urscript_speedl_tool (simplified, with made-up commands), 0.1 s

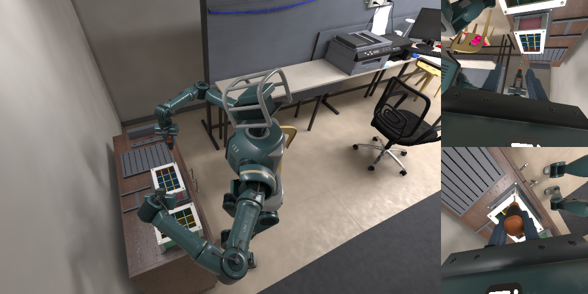R -279 898 896, 0 100 2, 100 0 -6, 29. L -218 815 513, 4 71 71, -100 0 5, 46. Base. Camera 1975, 0 72 69, 100 1 0

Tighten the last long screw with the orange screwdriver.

right: speedl(in_tool([0.001, 0.000, -0.017, 0.03, 0.00, -1.83]), a=5)
right: rq_move(254)
left: speedl(in_tool([0.000, 0.000, 0.000, 0.00, 0.00, 0.00]), a=5)
left: rq_move(149)
set_base([0.000, 0.000, 0.00])
